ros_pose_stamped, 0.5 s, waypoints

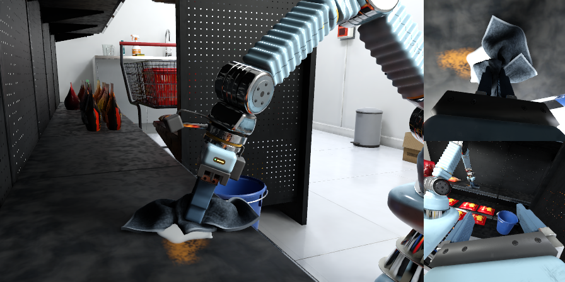R 464 -116 608, -11 99 -9, 92 14 37, 94. L 78 773 389, 12 34 -93, 94 -33 0, 16. Camera -447 944 618, 92 -35 -19, -36 -93 0
right_pose: {position: {x: 0.4644, y: -0.1161, z: 0.6082}, orientation: {x: -0.380, y: -0.632, z: -0.537, w: 0.409}}
right_gripper: {position: 0.0940}
left_pose: {position: {x: 0.0785, y: 0.7732, z: 0.3886}, orientation: {x: -0.802, y: -0.569, z: -0.151, w: 0.105}}
left_gripper: {position: 0.0161}

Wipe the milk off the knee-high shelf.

right_pose: {position: {x: 0.4644, y: -0.1159, z: 0.6083}, orientation: {x: -0.380, y: -0.632, z: -0.537, w: 0.409}}
left_pose: {position: {x: 0.0230, y: 0.8078, z: 0.3863}, orientation: {x: -0.772, y: -0.608, z: -0.144, w: 0.116}}
left_gripper: {position: 0.0081}
